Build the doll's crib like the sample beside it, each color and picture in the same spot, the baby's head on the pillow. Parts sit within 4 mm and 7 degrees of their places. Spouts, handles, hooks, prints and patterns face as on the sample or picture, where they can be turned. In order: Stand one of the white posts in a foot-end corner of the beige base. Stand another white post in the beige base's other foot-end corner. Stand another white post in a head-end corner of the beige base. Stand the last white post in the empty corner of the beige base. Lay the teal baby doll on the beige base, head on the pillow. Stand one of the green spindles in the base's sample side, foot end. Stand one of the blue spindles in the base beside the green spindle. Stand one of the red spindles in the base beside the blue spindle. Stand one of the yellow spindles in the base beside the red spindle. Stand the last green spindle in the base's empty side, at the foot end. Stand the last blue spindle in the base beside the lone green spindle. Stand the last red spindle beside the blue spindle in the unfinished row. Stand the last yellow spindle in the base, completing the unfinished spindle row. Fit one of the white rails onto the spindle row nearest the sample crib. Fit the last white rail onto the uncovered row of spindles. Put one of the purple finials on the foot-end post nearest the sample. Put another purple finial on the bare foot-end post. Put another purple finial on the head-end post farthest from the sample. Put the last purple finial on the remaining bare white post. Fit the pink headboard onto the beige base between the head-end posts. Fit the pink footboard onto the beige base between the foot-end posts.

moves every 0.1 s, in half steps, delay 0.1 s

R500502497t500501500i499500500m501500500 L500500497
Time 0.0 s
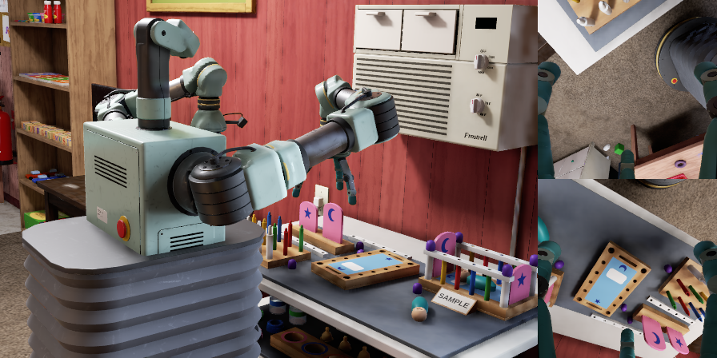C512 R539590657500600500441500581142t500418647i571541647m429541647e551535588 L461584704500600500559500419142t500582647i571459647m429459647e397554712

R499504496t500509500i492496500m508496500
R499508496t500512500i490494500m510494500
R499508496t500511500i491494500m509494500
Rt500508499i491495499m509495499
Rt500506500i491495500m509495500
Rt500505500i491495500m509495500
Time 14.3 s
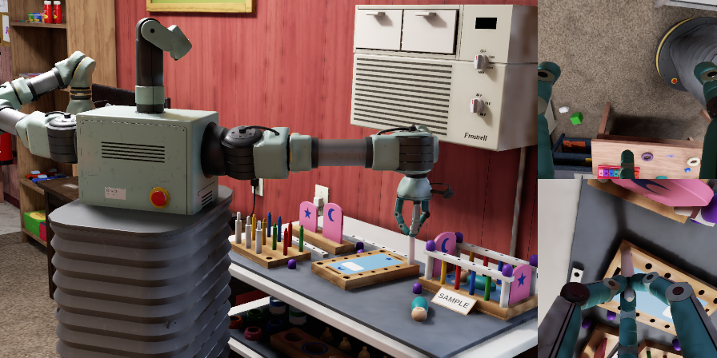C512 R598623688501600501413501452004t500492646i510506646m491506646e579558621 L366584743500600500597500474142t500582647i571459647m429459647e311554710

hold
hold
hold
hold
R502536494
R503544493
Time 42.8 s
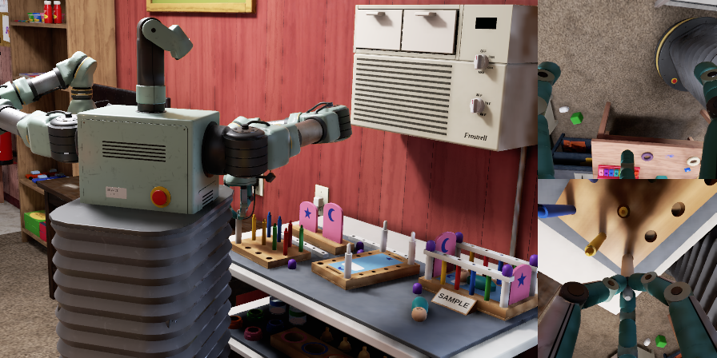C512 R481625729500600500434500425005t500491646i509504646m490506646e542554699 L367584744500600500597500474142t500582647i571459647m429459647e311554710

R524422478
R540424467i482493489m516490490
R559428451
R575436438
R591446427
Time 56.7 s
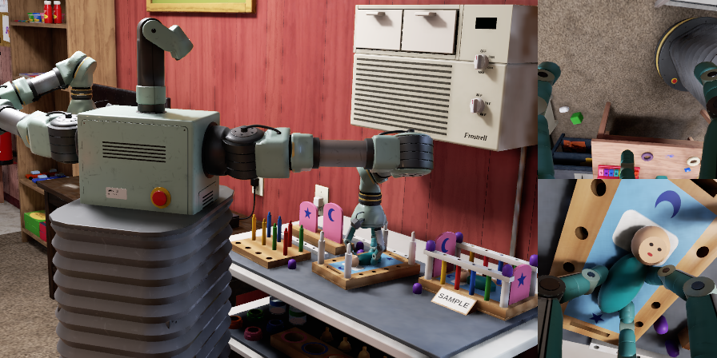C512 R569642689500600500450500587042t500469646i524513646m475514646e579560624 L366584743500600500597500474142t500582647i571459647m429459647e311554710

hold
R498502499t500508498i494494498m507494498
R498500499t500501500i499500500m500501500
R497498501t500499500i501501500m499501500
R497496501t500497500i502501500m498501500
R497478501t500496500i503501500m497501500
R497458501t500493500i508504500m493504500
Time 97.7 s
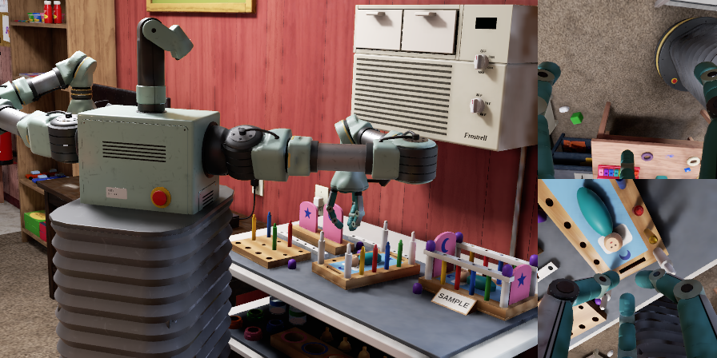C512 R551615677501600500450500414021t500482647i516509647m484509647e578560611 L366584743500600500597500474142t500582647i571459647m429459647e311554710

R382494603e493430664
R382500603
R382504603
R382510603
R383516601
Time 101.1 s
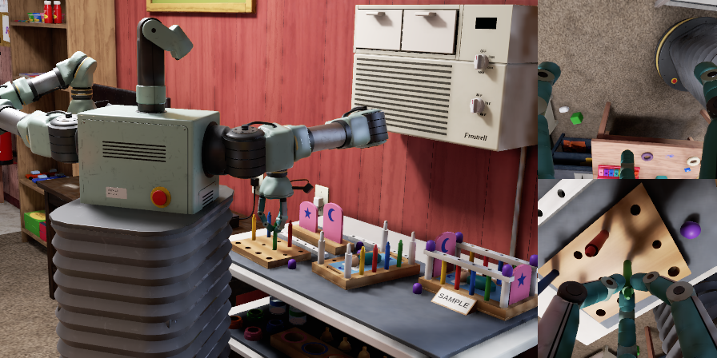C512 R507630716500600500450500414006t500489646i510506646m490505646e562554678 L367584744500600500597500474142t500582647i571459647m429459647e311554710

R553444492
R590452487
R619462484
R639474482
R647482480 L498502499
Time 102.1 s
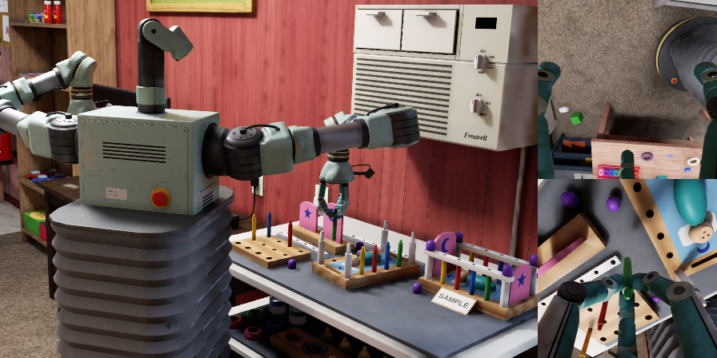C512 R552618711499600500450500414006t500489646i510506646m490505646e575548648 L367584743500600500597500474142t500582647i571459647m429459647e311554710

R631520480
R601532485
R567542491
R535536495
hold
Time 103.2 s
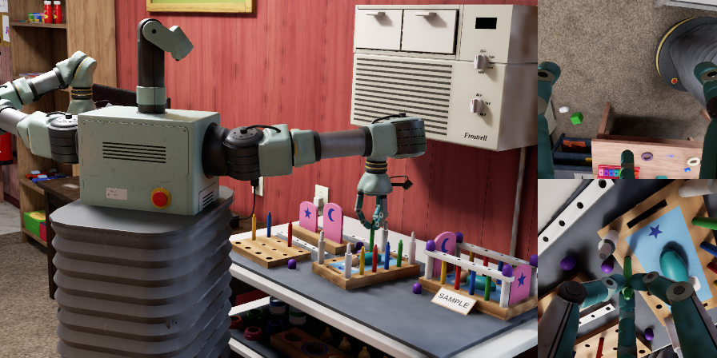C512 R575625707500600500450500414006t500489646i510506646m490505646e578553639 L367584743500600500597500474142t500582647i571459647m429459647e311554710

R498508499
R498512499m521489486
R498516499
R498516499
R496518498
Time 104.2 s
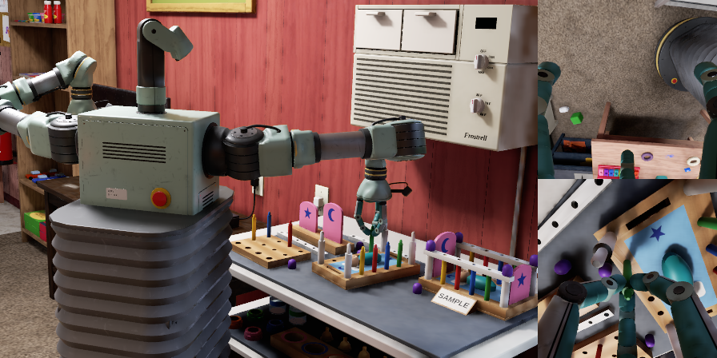C512 R574630707500600500450500414006t500490646i510505646m491505646e578554640 L367584743500600500597500474142t500582647i571459647m429459647e311554710

R498518499
R499518497
hold
hold
R500502500
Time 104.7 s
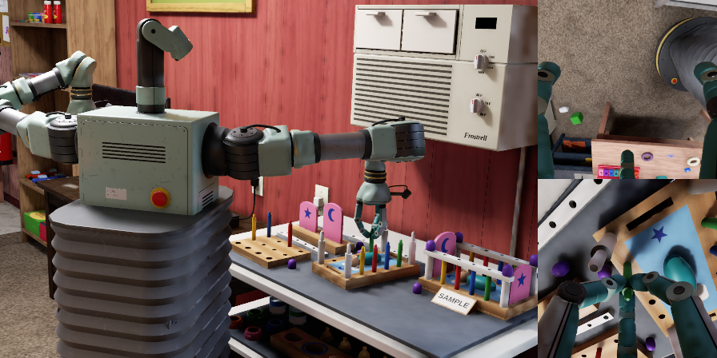C512 R574631707500600500450500414005t500490645i510505646m491505646e578555640 L366584743500600500597500474142t500582647i571459647m429459647e311554710

hold
hold
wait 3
R498500499t500509495i488492492m513493492
R498498499t500502499i498499499m502499499
R497496501t500499500i501501500m499501500
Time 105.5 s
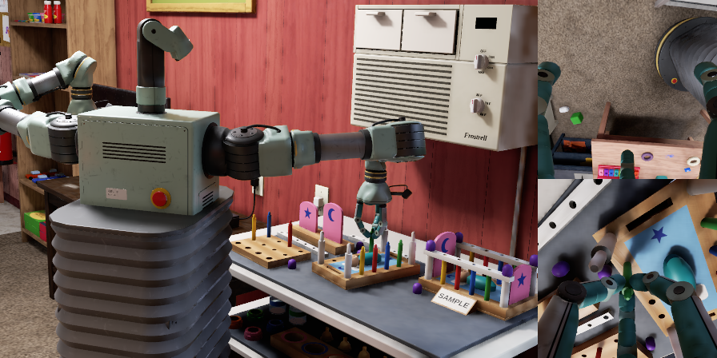C512 R574631707500600500450500414006t500489646i510505646m490505646e578555640 L367584743500600500597500474142t500582647i571459647m429459647e311554710

R497492501t500498500i502501500m498501500
R497472501t500497500i503501500m498502500
R495448502t500496500i503501500m497502500
R484430507t500498500
R468424515t500498500i502501500m497502500
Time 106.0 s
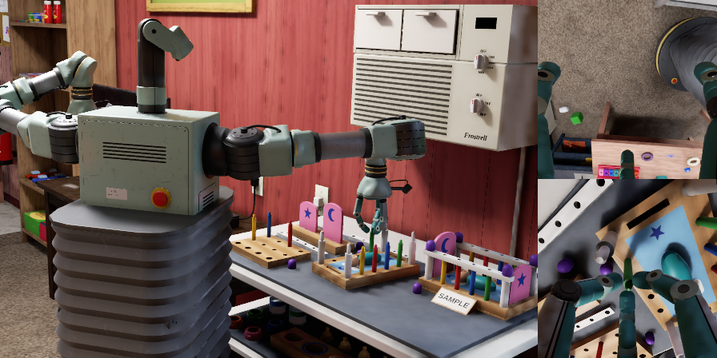C512 R574626707500600500450500414015t500485646i514507646m487507647e578554639 L367584743500600500597500474142t500582647i571459647m429459647e311554710

R442434530t500498500i501501500
R417448544i501501500
R395466556
R379482563
R371492566e468476593
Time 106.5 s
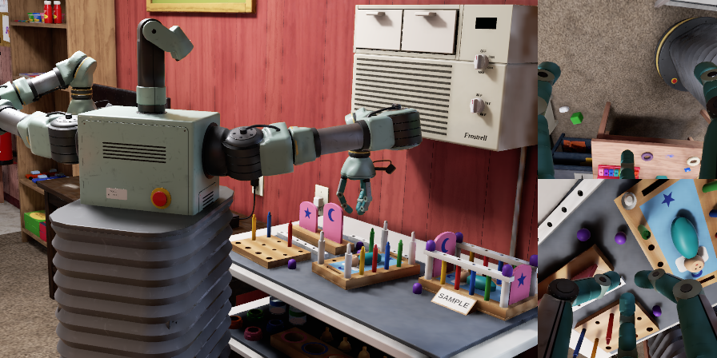C512 R561615715500600500450500414019t500482646i516508646m485509647e576549645 L367584743500600500597500474142t500582647i571459647m429459647e311554710

R369498567e465484596
R369500567e456482601
R367500566e452490601
R367502566
R369506567
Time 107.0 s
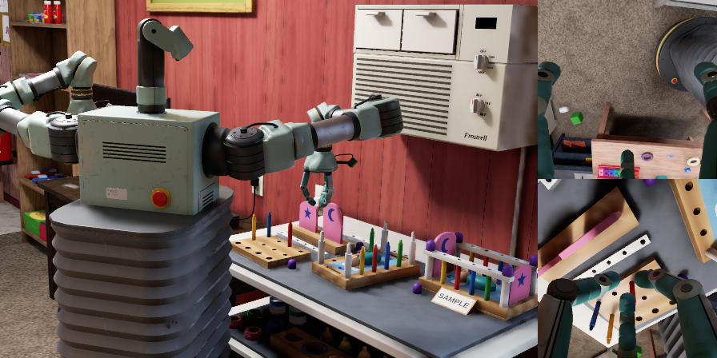C512 R536614728500600500450500414020t500482646i516509646m485509647e568545665 L367584743500600500597500474142t500582647i571459647m429459647e311554710

R369510567
R371516566
R380526561
R394538552
R421550539
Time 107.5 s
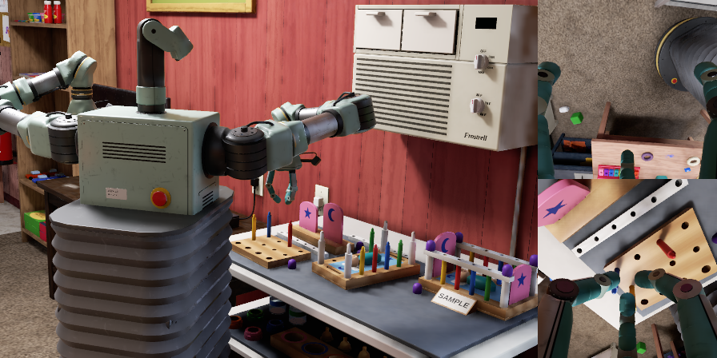C512 R512617741500600499450500414020t500482646i516509646m485509647e555546685 L367584744500600500597500474142t500582647i571459647m429459647e311554710

R447562524
R471570512
R485570505
R494552500
hold
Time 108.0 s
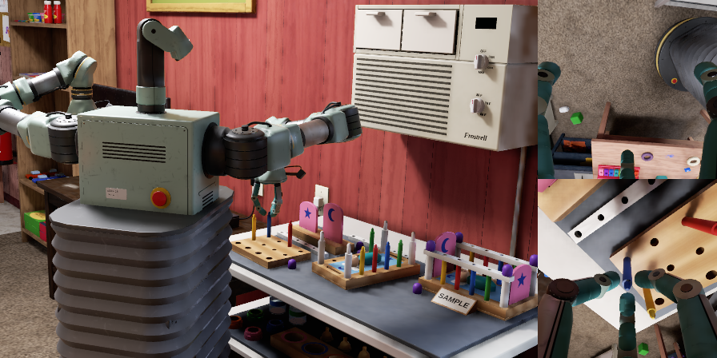C512 R503629745500600500450500414020t500482646i516509646m485509647e548554694 L367584744500600500597500474142t500582647i571459647m429459647e311554710

R498512499
hold
hold
hold
R498502499t500503500i497499500m503498500
R497504501i496498500m504498500
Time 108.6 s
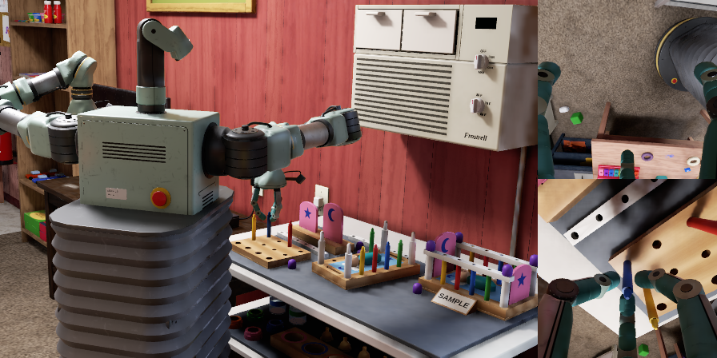C512 R503631745500600500450500414020t500482646i516509646m485509647e548556695 L367584744500600500597500474142t500582647i571459647m429459647e311554710

Rt500504500m504498500
Rt500504501i496498500m504497500
Rt500504501i496498500m504497500
Rt500504500i496498500m505497500
Rt500502498i497499498m503498498
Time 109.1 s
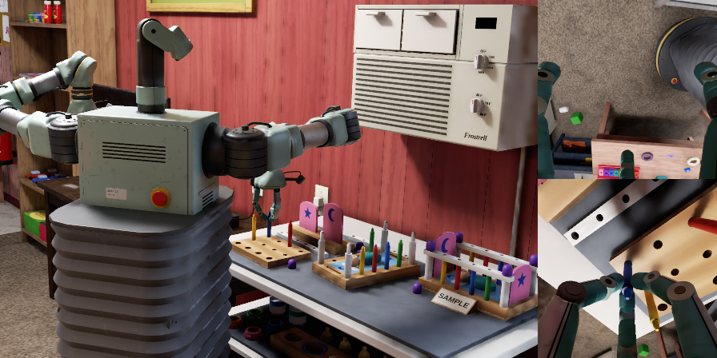C512 R503632745500600500450500414009t500488647i511506647m489506647e547556695 L367584744500600500597500474142t500582647i571459647m429459647e311554710

R499498497t500506496i492495495m509495494
R499482497t500511494i486492491m514492490
R504462495t500512494i485492491m515492490
R519448484m514493491
R543446468
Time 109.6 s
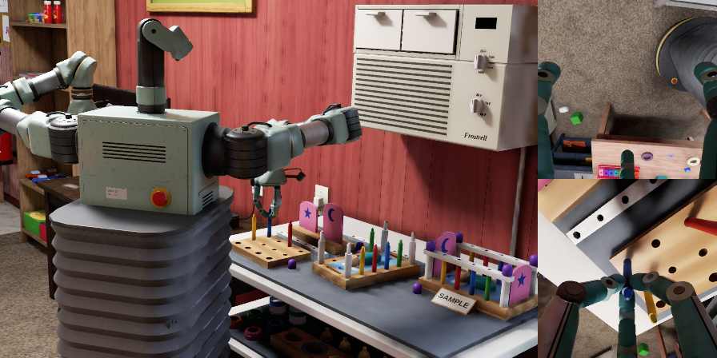C512 R504628745500600500450500414006t500489646i510506646m490505646e548555694 L367584744500600500597500474142t500582647i571459647m429459647e311554710

R571454447
R595464433
R608474421
R614480417
R617486414
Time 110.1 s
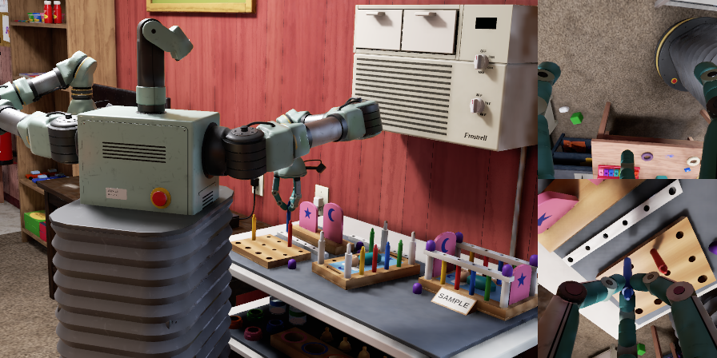C512 R520620734500600500450500414006t500489646i510506646m490505646e559549682 L367584744500600500597500474142t500582647i571459647m429459647e311554710

R617490414
R617494414e560496375
R617496414e551498376
R619500415
R617504414
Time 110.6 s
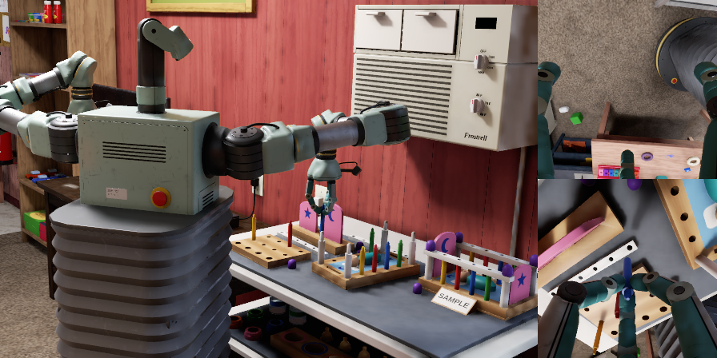C512 R543618718500600500450500414006t500489646i510506646m490505646e572548658 L367584743500600500597500474142t500582647i571459647m429459647e311554710

R613512419
R601522427
R577534443
R549540464
R525534480
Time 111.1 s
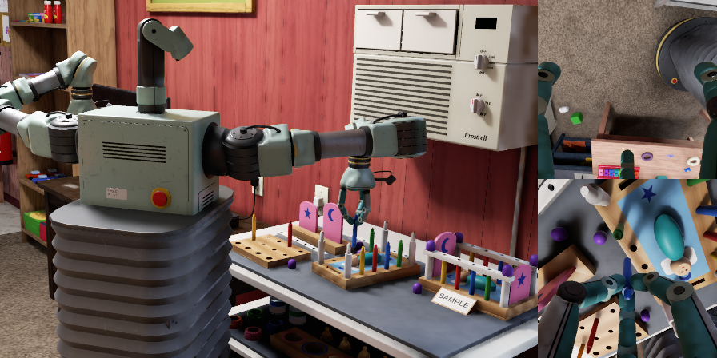C512 R563622704500600500450500414006t500489646i510506646m490505646e578552637 L367584743500600500597500474142t500582647i571459647m429459647e311554710

hold
hold
hold
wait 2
Rt500514492i481489487m519490488
R498502499t500515492i480488486m520489487
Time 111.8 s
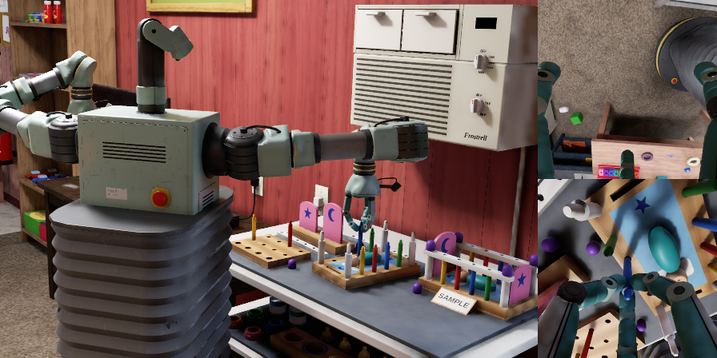C512 R566625702500600500450500414006t500489646i510506646m490505646e578554635 L367584743500600500597500474142t500582647i571459647m429459647e311554710

R498506499
R498510499
R498514499
R498516499
R498518499
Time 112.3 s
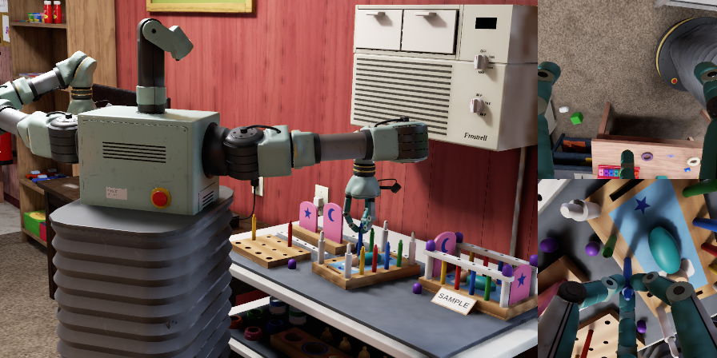C512 R566626702500600500450500414006t500489646i510506646m491505646e578554635 L367584743500600500597500474142t500582647i571459647m429459647e311554710

R498518499
R498518499
R496518498
R496518500
R496518500
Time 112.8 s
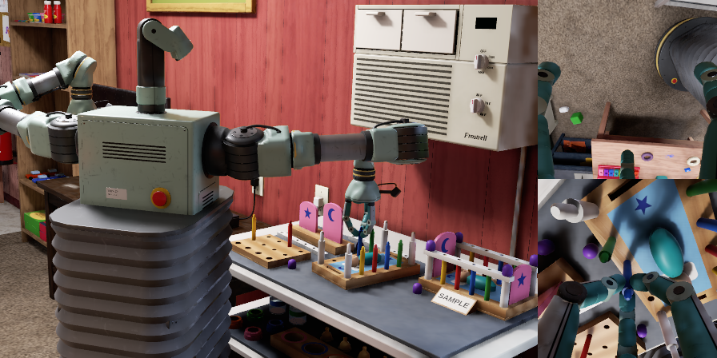C512 R566629702500600500450500414006t500489646i510506646m491505646e578555635 L367584743500600500597500474142t500582647i571459647m429459647e311554710

R498518499
R499518497
R499516497
R499512497
R498502499
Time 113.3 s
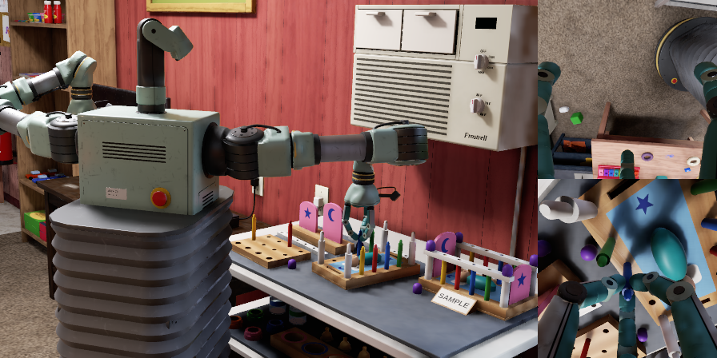C512 R565631702500600500450500414006t500489646i510505646m491505646e578556635 L366584743500600500597500474142t500582647i571459647m429459647e311554710

hold
hold
hold
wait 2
R498500499t500513493i483490489m517491489
R498498499t500505497i492496496m508496496
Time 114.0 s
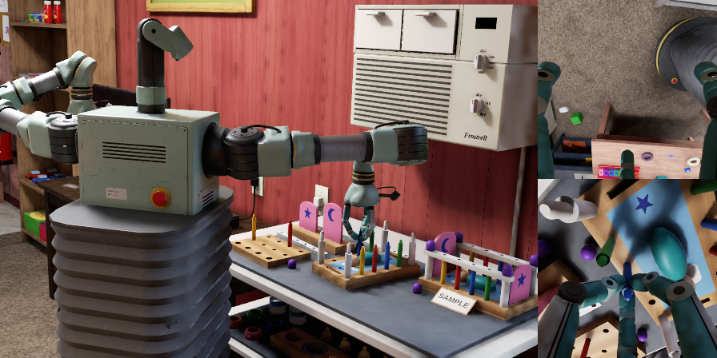C512 R565631702500600500450500414006t500489646i510506646m491505646e578556635 L367584743500600500597500474142t500582647i571459647m429459647e311554710

R497496501t500499500i501500500m499500500
R497492501t500498500i501501500m498501500
R497472501t500497500i502501500m498502500
R497450501t500497500i503502500m497502500
R490432504t500497500
R477426510m497502500
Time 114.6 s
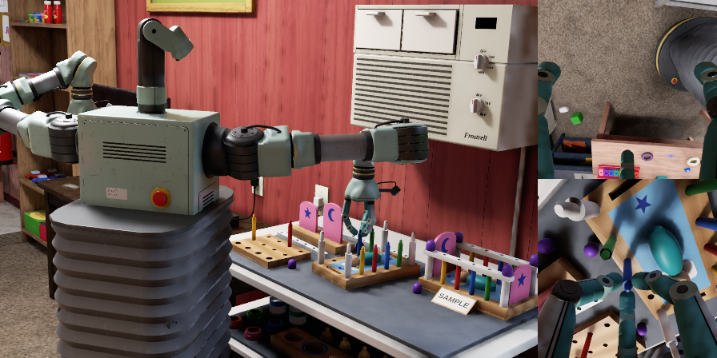C512 R565628702500600500450500414013t500486646i512507646m488507646e578555635 L367584743500600500597500474142t500582647i571459647m429459647e311554710

R452432521t500498500i502501500
R430444534t500498500m498501500
R406464544
R390478552i501501500
R378490556e474474595
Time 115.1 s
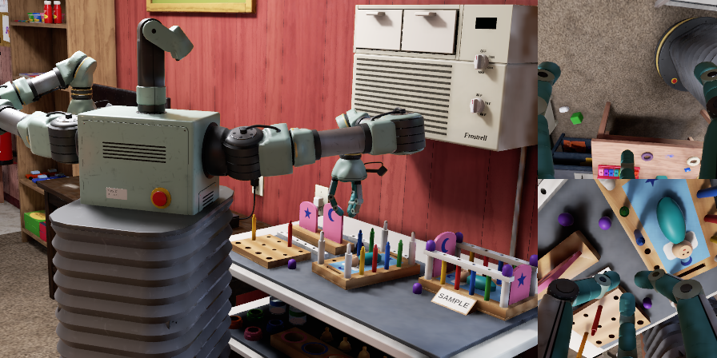C512 R554615707500600500450500414020t500482646i515509646m484509646e577550640 L367584743500600500597500474142t500582647i571459647m429459647e311554710

R374498559
R372504558
R375510557
R384520552
R400536543
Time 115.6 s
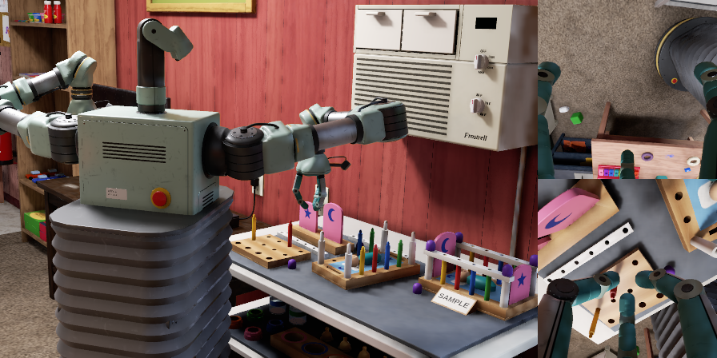C512 R531615719501600500450500414020t500482646i516509646m484509646e571547661 L367584743500600500597500474142t500582647i571459647m429459647e311554710

R426556532
R450572521
R472578510
R487574505
R493552501
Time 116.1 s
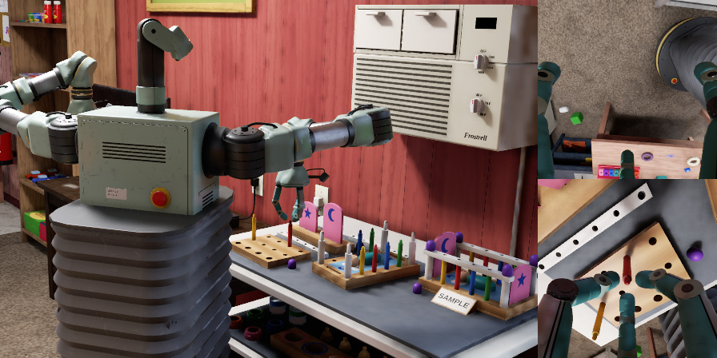C512 R519626724500600500450500414020t500482646i516509646m484509646e565552674 L367584744500600500597500474142t500582647i571459647m429459647e311554710

R496530498
hold
hold
hold
hold
R500502500t500504500i496498500m504498500
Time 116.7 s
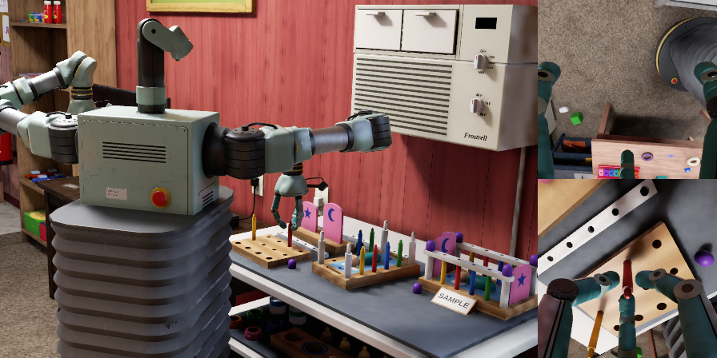C512 R518631724500600500450500414020t500482646i516509646m484509646e564556675 L367584743500600500597500474142t500582647i571459647m429459647e311554710

R500504500
Rt500504500i496498500m504498500
Rt500504500i496497500m504497500
Rt500504500i496497500m504497500
Rt500504500i496497500m505497500
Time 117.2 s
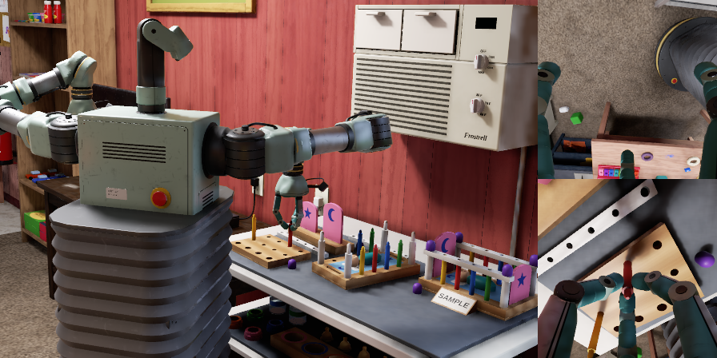C512 R519632724500600500450500414010t500487646i511507647m489506647e564556675 L367584743500600500597500474142t500582647i571459647m429459647e311554710

Rt500502499i497498498m504498498
R498498499t500506496i491495494m509495494
R498484499t500510494i486492490m514492490
R501464498t500511494i485492491m515492490
R513450488m514492491
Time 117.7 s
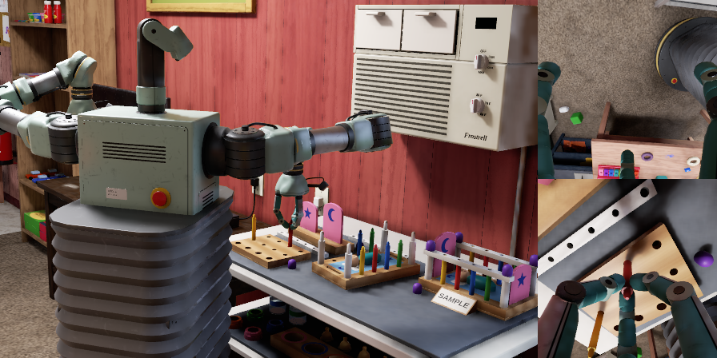C512 R519630724500600500450500414006t500488646i510505646m490505646e564556675 L367584744500600500597500474142t500582647i571459647m429459647e311554710

R532448474i486493492
R559454455
R582462438
R597472427e551484381
R604480420e545488376
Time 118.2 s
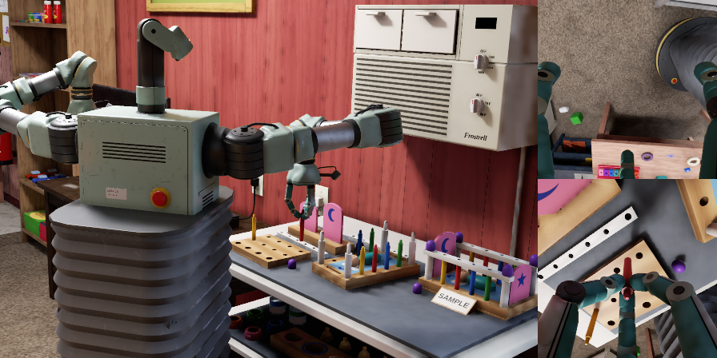C512 R528621717500600500450500414006t500489646i510505646m491505646e569551665 L367584744500600500597500474142t500582647i571459647m429459647e311554710

R607488419e541498370
R607496419
R601506423
R591518431
R566532449
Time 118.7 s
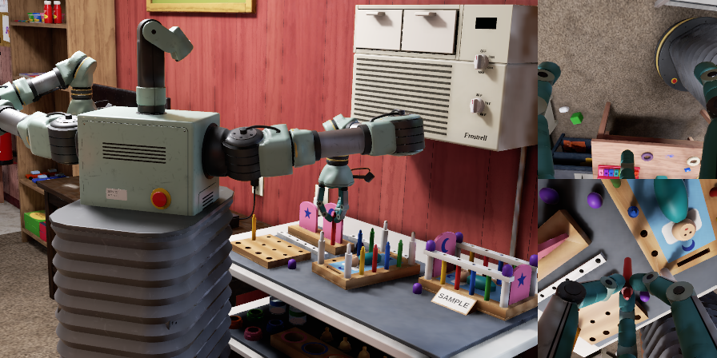C512 R549619702500600500450500414006t500489646i510505646m491505646e577551641 L367584743500600500597500474142t500582647i571459647m429459647e311554710

R542538467
R519532484
hold
R501510498
hold
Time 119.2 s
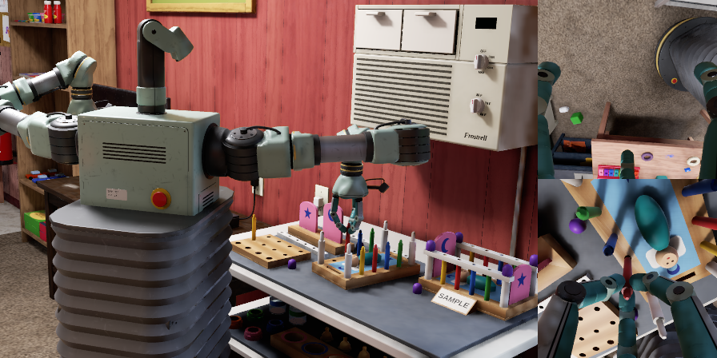C512 R557625697500600500450500414006t500489646i510505646m491505646e579555632 L367584743500600500597500474142t500582647i571459647m429459647e311554710

hold
hold
Rt500512493i484491490m516491490
R497502501t500515491i481490487m519489487
R498504499i481489487
R498508499
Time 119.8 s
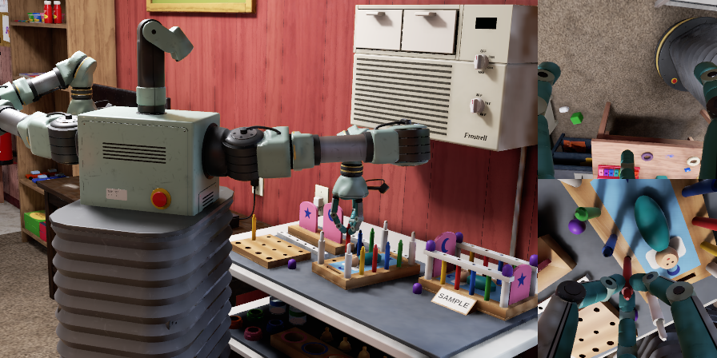C512 R557625697500600500450500414006t500489645i510505646m491505646e579555632 L367584743500600500597500474142t500582647i571459647m429459647e311554710

R498512499m519489486
R498516499
R498518499
R498518499
R498518499
